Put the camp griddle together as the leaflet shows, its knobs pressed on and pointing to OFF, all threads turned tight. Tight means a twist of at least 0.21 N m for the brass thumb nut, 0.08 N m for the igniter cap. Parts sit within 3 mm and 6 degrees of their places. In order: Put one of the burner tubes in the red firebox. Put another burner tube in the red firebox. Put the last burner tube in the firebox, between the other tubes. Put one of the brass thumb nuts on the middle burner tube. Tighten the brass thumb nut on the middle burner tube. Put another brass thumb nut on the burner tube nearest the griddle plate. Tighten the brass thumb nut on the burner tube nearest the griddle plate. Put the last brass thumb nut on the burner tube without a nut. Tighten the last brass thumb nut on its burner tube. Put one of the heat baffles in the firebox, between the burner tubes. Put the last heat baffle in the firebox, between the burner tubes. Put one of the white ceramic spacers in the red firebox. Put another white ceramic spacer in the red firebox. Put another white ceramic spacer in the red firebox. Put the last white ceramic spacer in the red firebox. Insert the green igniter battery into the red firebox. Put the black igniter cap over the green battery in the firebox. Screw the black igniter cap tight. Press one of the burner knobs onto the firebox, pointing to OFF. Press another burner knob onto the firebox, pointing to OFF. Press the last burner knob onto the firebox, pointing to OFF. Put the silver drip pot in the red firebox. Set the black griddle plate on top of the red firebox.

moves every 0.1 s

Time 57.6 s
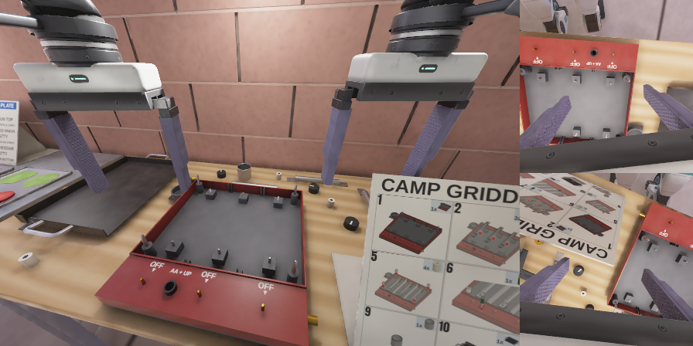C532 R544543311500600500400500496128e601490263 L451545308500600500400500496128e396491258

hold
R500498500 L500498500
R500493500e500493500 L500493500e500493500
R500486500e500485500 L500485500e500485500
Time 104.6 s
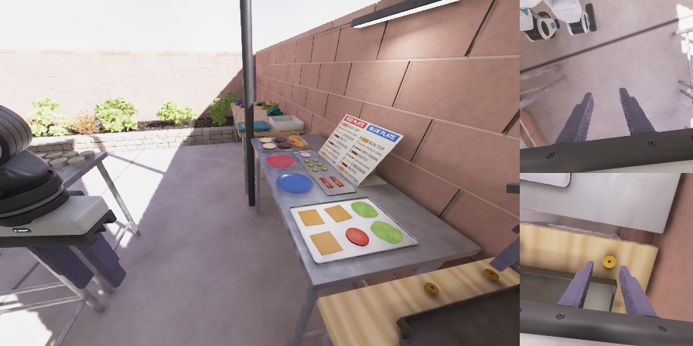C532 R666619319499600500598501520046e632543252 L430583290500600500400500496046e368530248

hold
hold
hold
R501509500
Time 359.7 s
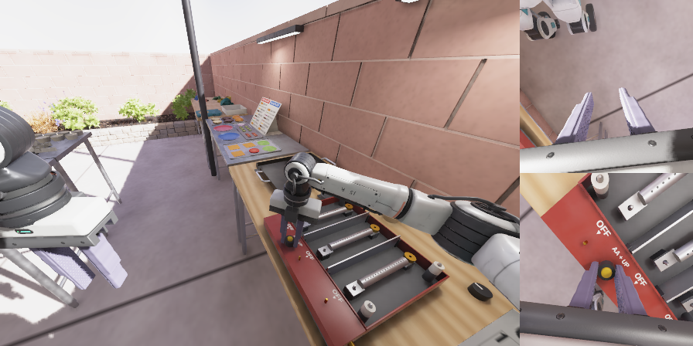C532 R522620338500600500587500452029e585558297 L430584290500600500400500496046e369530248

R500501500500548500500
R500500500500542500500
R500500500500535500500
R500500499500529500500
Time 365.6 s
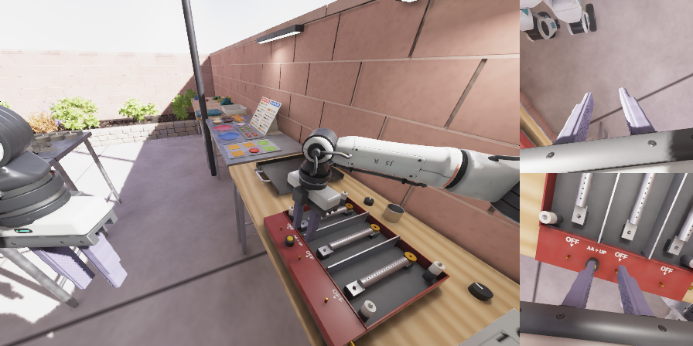C532 R532604332500600501551501414040e597537293 L430584290500600500400500496046e369530248

R553505471499499500500
R554506470499498500500
R554507470499498500500
R554507471499498499500
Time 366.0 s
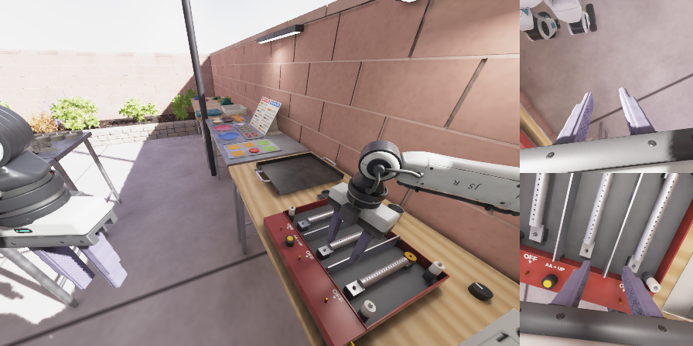C532 R556606319499600501553501415056e618540276 L430584290500600500400500496046e368530248

R554508471499498499500
R553508471
R553508470499498500500
R553508470
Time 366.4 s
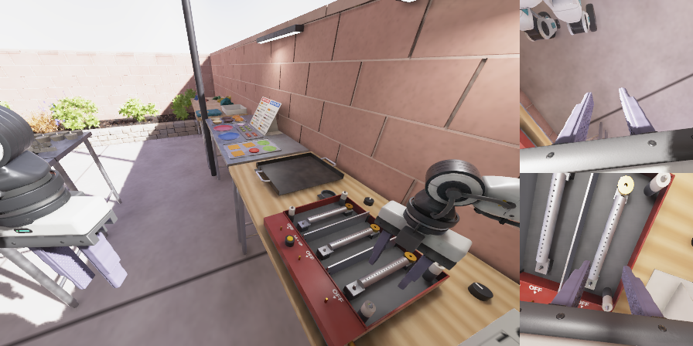C532 R579610307499600500556501417056e632542253 L430584290500600500400500496046e368530248

R552508469500498499500
R550508467500498499500
R548508463499498499500
R546508461499498500500e500504440 Le500499500
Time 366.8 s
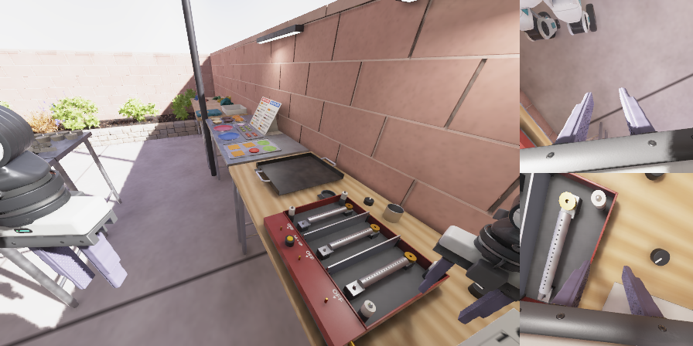C532 R602613292500600500558501419056e638544226 L430584290500600500400500496046e368530248

R544509459499498500500e495505440
R540511459500498499500e490503443
R531512466e489502457
R520512477
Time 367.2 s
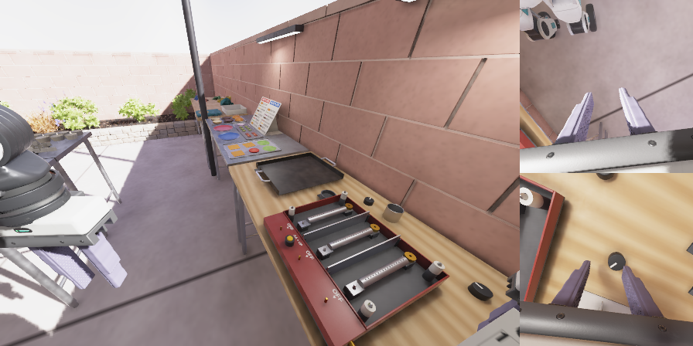C532 R619618275500600501560501420056e634546202 L430583290500600500400500496046e368530249

R510508488
hold
hold
hold
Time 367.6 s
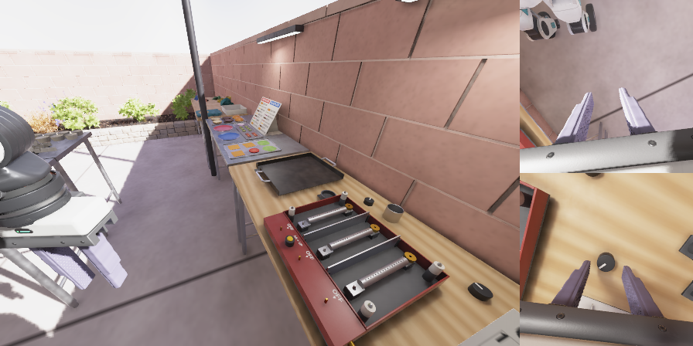C532 R621620272500600500560500420056e633546198 L430584290500600500400500496046e368530248

R499509500
R499518500
R499523500
R500523500
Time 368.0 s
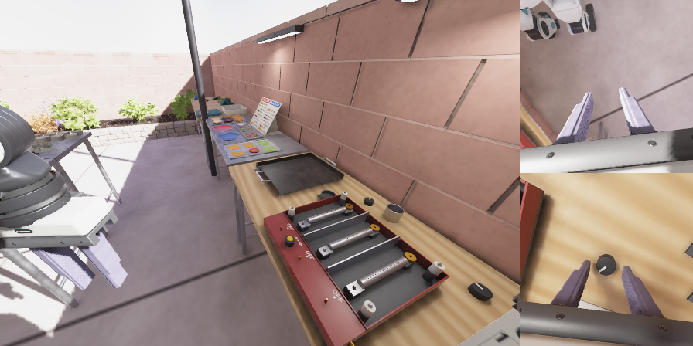C532 R621627272500600500560500420056e633545199 L430584290500600500400500496046e368530248

R500519500
R500514500500499500500
R500508500
R500502500500500500500
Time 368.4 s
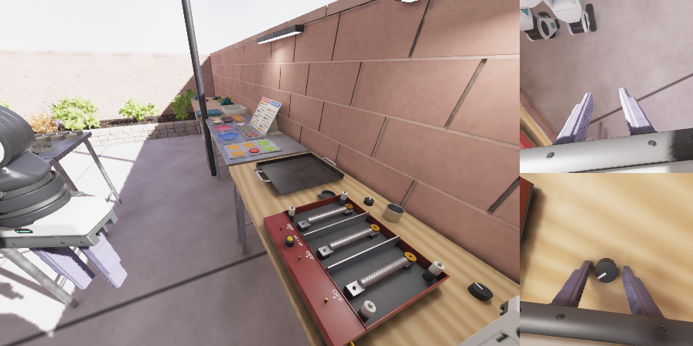C532 R621633272500600500561500421056e634544201 L430584290500600500400500496046e368530248

hold
R500500500500500500460
R500500500500500500460
R500500500500500500460
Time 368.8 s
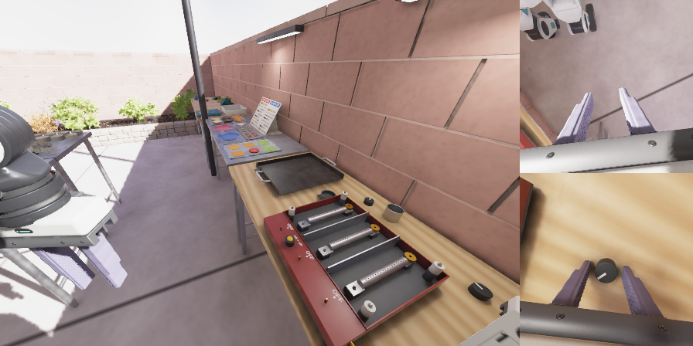C532 R621633272500600500561500420046e634544201 L430584290500600500400500496046e368530248

R500500500500500500460
R500500500500500500490
R500500500500500500490
R500500500500500500490
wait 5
R499487502500498500500e499504497
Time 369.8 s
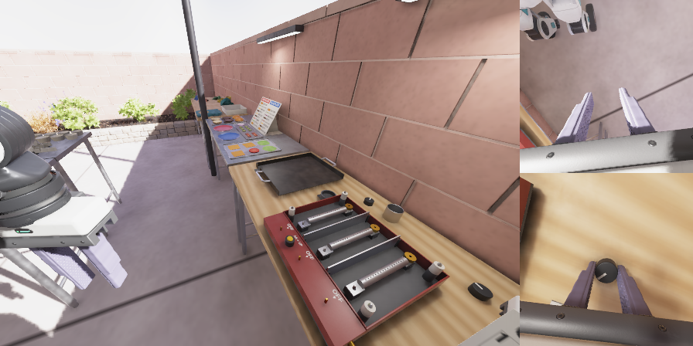C532 R621633272500600500561500421037e634544201 L430584290500600500400500496046e368530248

R497473506500494500500
R491469514500483500500
R485471523500472500500
R481478529500465500500
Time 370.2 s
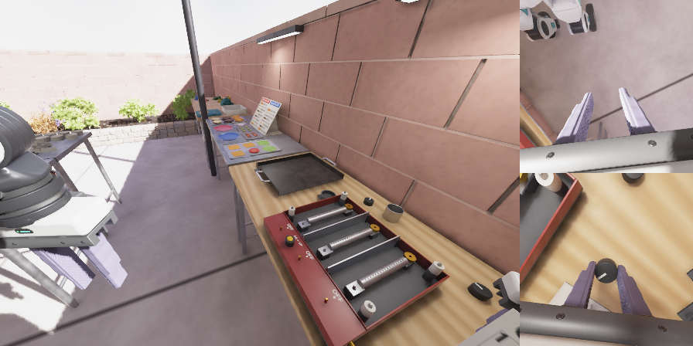C532 R616620280500600500582500443037e635545205 L430584290500600500400500496046e369530248

R479486531500462501500
R477492530500462501500
R475494528500462500500
R474495526500461500500
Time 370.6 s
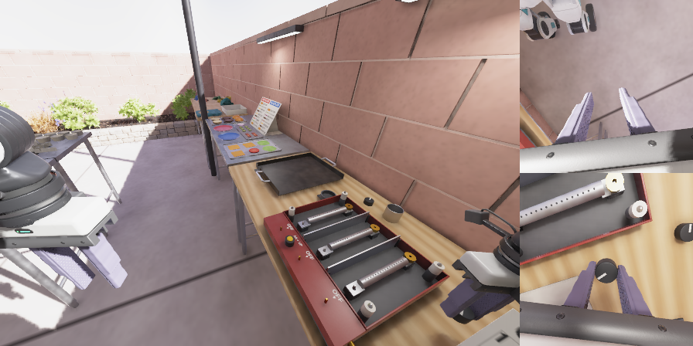C532 R606616292500600500600500499037e638544223 L430584290500600500400500496046e368530248

R472496524500461500500
R470497521501462500500
R468496519501462500500
R466496516500461501500
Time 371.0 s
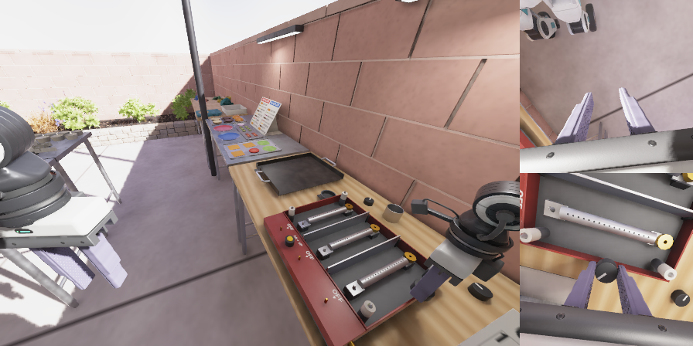C532 R592614301500600500583500555037e636544239 L430584290500600500400500496046e368530248

R465496514500461501500e492496534 Le500501500
R464496511500462500500e491495533
R464495508500462500500e489495531
R464496505500461501500
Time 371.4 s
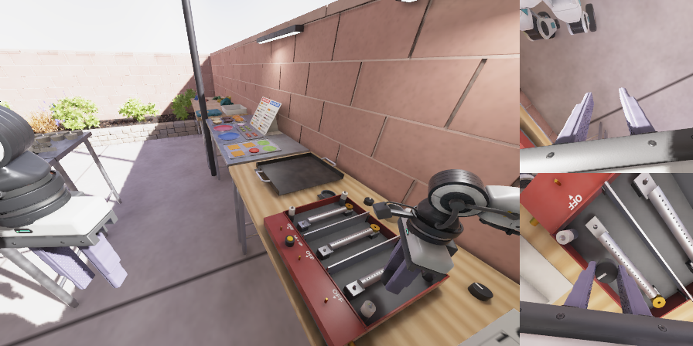C532 R576612306500600500538500592037e632542254 L430584290500600500400500496046e369530248

R464496503500461501500
R464496499500461500500
R465497497500462500500
R466497495500462501500
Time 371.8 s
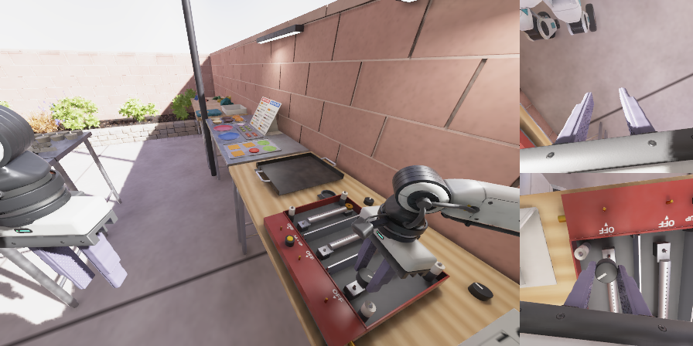C532 R561611305501600500480500598037e626541266 L430584290500600500400500496046e369530248

R467497493500461501500e486496521
R468498492500461501500e484494521
R469499490500462500500
R470501489500462500500
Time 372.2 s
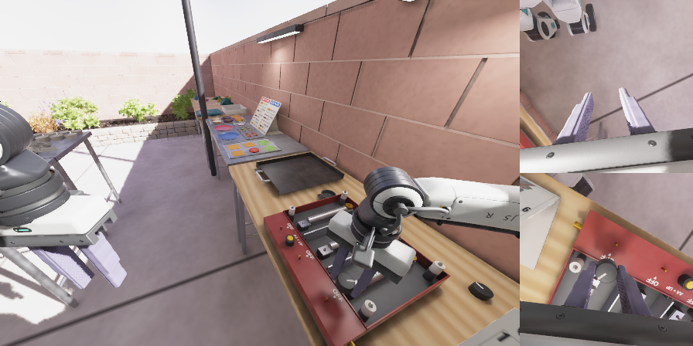C532 R547609301500600500429500570037e618539275 L430583290500600500400500496046e369530248

R472504489500464500500
R479508491500472501500
R486511493500482501500
R493508496500491501500
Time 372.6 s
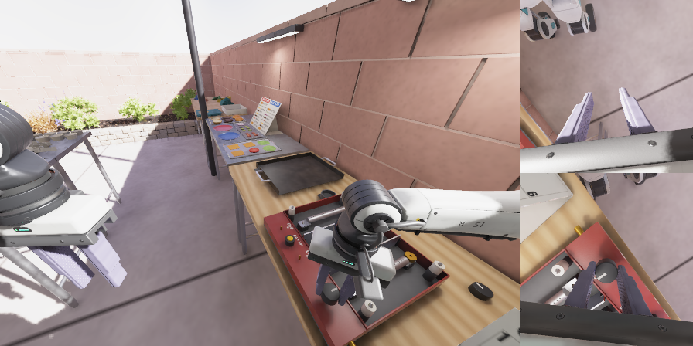C532 R538613297500600500408500539037e612541282 L430583290500600500400500496046e369530248

hold
R500500500500500500500
hold
hold
R500502501
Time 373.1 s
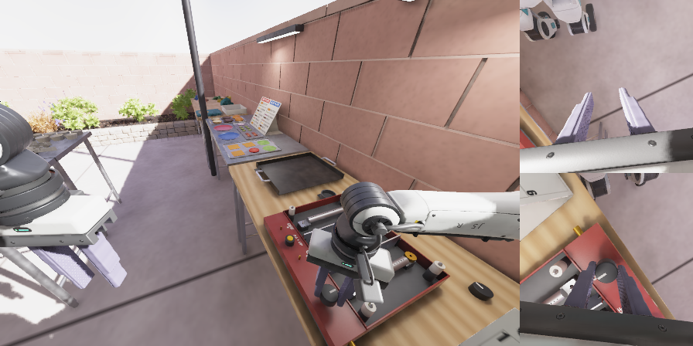C532 R538613297500600500408499538037e612541282 L430583290500600500400500496046e369530248

R500504501
R500505501
R500506500
R500506500
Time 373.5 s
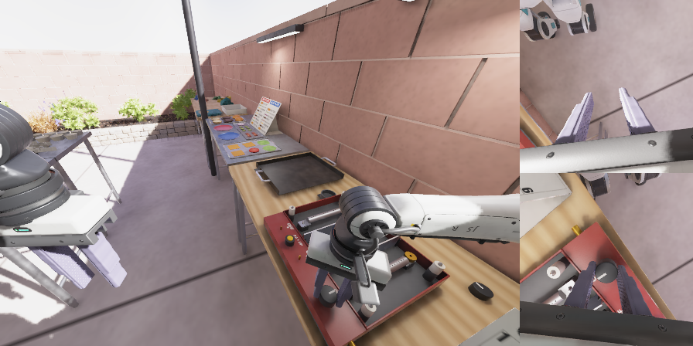C532 R538616298500600500408500538037e612542282 L430583290500600500400500496046e369530248

R500505500
R500505500
R499506500
R499506500
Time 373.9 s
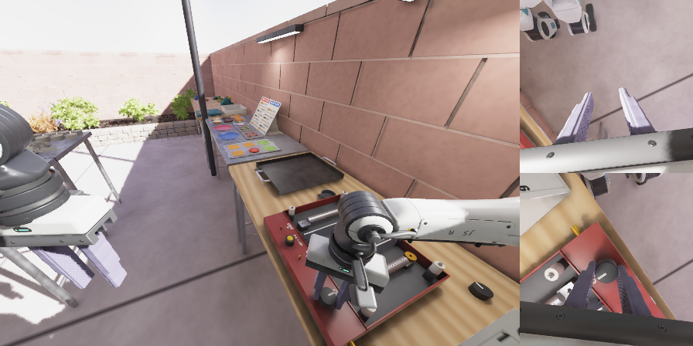C532 R538618298500600500408500538037e612544283 L430583290500600500400500496046e368530248

R499505500
R499503500
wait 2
R499503500
R499506500
